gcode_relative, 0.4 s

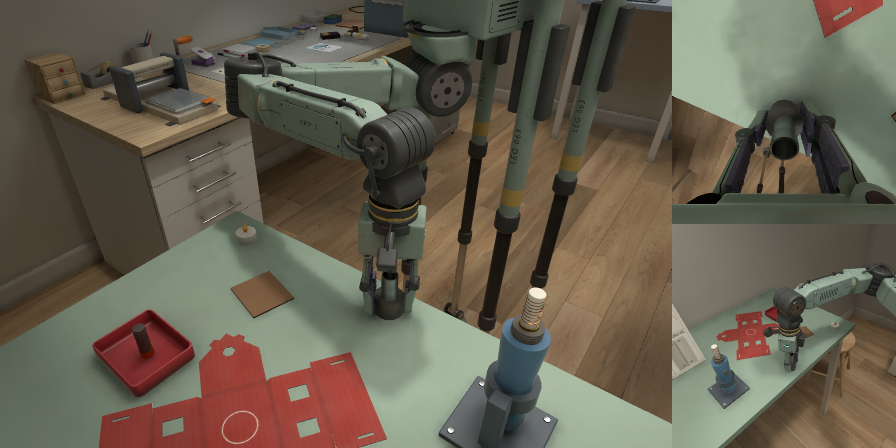R 582 260 25, 0 0 -100, 66 -75 0, 41. Base. Camera 951 633 516, -49 -66 -57, -79 61 -3

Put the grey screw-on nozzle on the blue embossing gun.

G91 G1 X0.0 Y0.0 Z11.9 A0.0 B0.0 C0.5 S31.6
